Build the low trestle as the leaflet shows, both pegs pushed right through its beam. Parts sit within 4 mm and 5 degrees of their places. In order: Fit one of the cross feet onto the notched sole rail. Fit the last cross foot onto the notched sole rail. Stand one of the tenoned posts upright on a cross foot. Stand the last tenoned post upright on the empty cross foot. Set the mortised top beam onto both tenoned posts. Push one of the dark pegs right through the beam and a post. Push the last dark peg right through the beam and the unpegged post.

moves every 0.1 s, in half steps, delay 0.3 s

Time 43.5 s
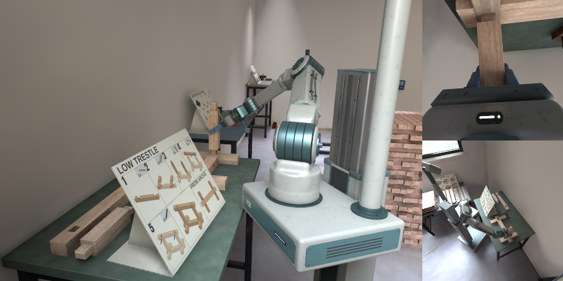C515 R500590628420557520475500403045e588516550

R500510498
R500510498
R500510498
R500510498
R500508498
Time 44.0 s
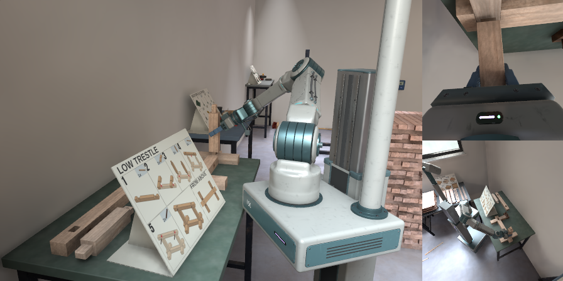C515 R500593628420557520475500403045e588518551

R500508498
R500508498
hold
hold
hold
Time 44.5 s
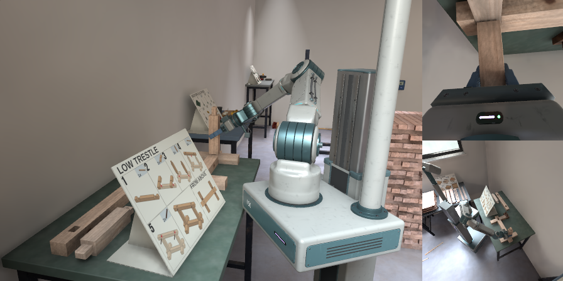C515 R500596628420557520475500403045e588519552

R500498498498500500525
hold
hold
hold
hold
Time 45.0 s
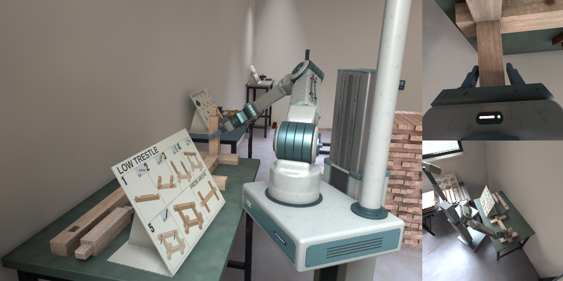C515 R500596628420557520475499403070e588520552

hold
R508496499
R517488495
R529478491
R540470485
R543466470498500500500
R542466452496500501500
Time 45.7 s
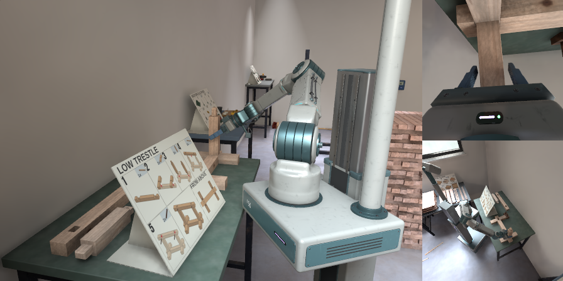C515 R501595627420557520475499403070e589519551

R530468428490500502500
R516468408487500504497
R502468394482500503497e514438443
R488468386478500502500e481422440
R470464386472502503500e466422443
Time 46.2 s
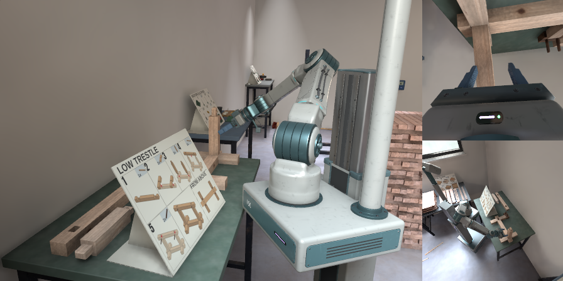C515 R512587616420557518475495403070e598508541

R456460390468502504500e462434448
R444458398466502502500
R429456407464502500497
R418456415459504499500
R412458424457504497500
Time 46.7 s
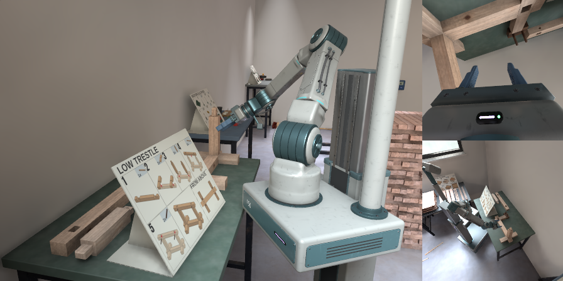C515 R507577587419557507473473407067e595490525

R404460429454504494500
R399464434454504490500
R398472437453506488500
R398478437451508486497
R397486435450508480500e435508522
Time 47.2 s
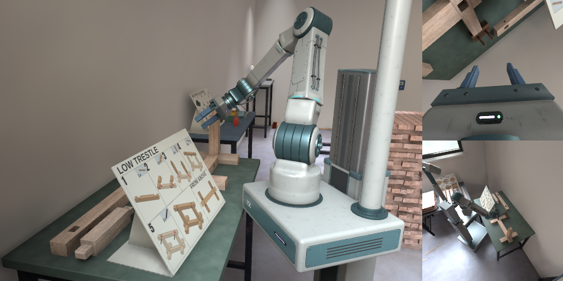C515 R485566564420559488468442425064e577478517

R399496432449508476500
R404504427451508474500
R407514423452510470500
R416524417453510466500
R426534413457510463500
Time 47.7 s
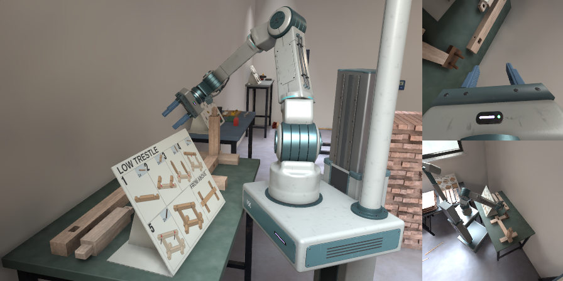C515 R457561546429561465452422461061e558479521

R435542408461510462500
R445550404464510460500
R454556402468510459500
R464562401473510460500e431532498
R474564399477510461500
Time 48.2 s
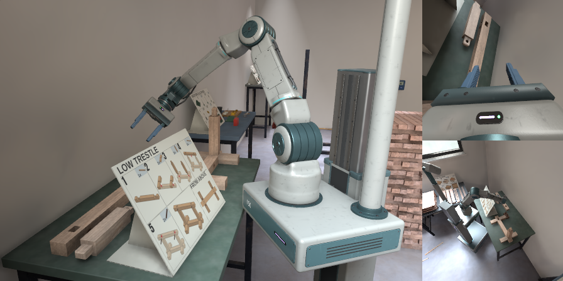C515 R436568523446563444425433498061e535485525

R480566400479510461500
R487570401483510462500
R491570402486508464500
R497564411488508468500
R499554427493506473500
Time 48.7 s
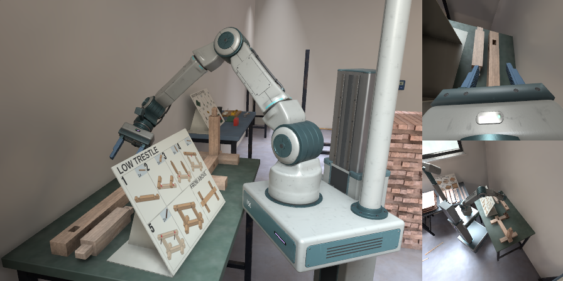C515 R426585496465564432407469519061e515494523

R501538449495504483500
R500524465496502489500
R501512484499502494500
hold
hold
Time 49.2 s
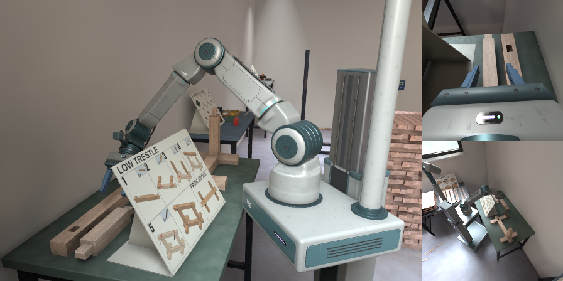C515 R425601474479565427403497526061e501501517

hold
R499510492500498500496
R499522480
R496538466
R494548456
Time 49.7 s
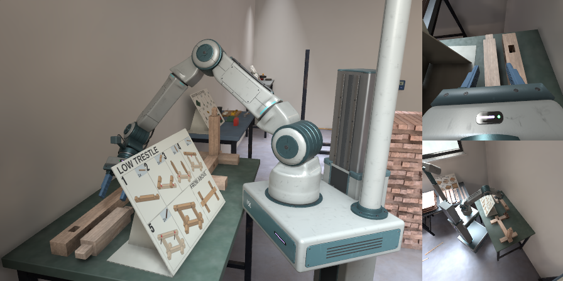C515 R425603472480565427404500527061e499502516

R494550456502498500500
R495548462e476536502
R497540472e481532505
R497530482
R496520489
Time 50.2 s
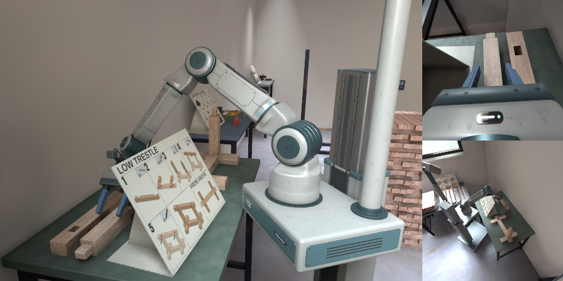C515 R424613463481566427403500525057e493509515

R499514492
R499506496
hold
hold
R500500500500500500460
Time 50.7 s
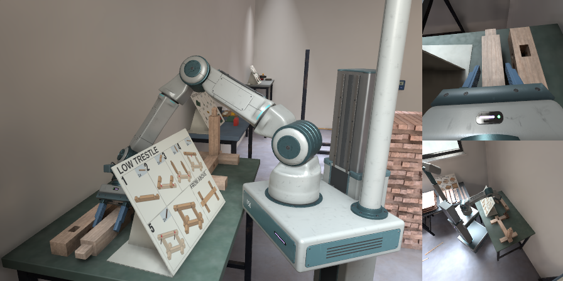C515 R423621458481566427403500525057e489515516

R500500500500500500460
R500500500500500500460
R500500500500500500490
R500500500500500500490
R500500500500500500490
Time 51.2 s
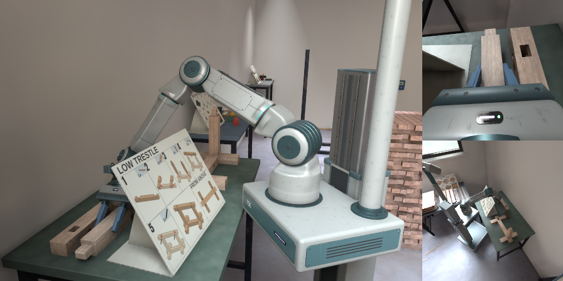C515 R423621458481566427403500525045e489515516

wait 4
R500490500
R500478500500500502500
R497460505501498504500
R494446511501498508500
R484428523505496515500
R478416536508494525500
R471408554516492534500
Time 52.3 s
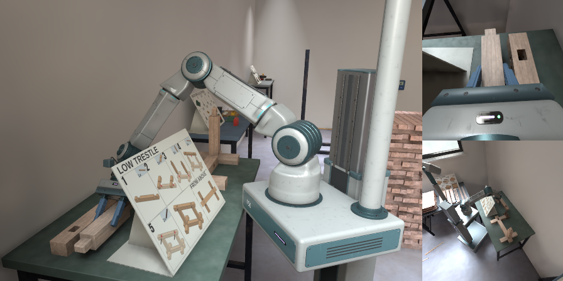C515 R423615459480566428403498525045e491512515

R471406568521490539500
R477406577524488543500
R486410584528486544500
R497412588532486543500
R510416590536486540500
